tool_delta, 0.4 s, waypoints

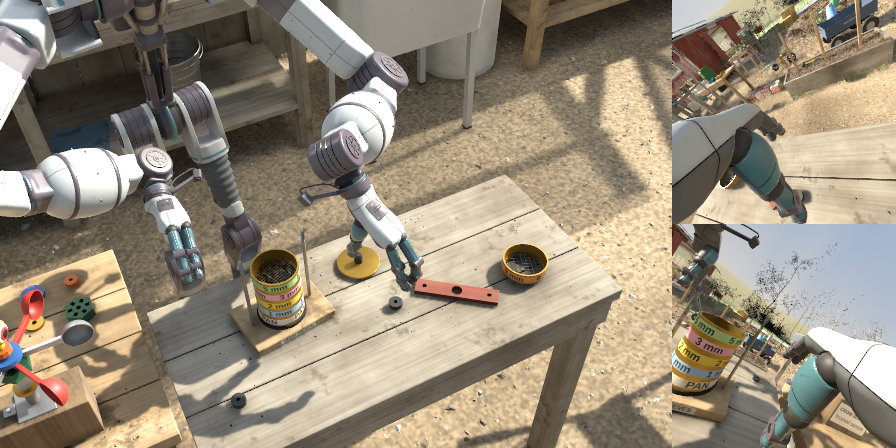R -372 1155 1030, 21 79 -57, 28 -61 -74, 119, tips 21 -14 151, 33 130 154, 9 130 155. L 35 1106 977, 1 100 0, -79 0 61, 119, tips 21 12 152, 34 -128 154, 9 -128 154. Base. Camera 2088, -4 71 70, 100 5 0

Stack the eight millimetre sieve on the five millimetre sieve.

R500500500t500500501i501500500m500500500 L377433542500500478499t500500499i500500500m500500501 B500500500
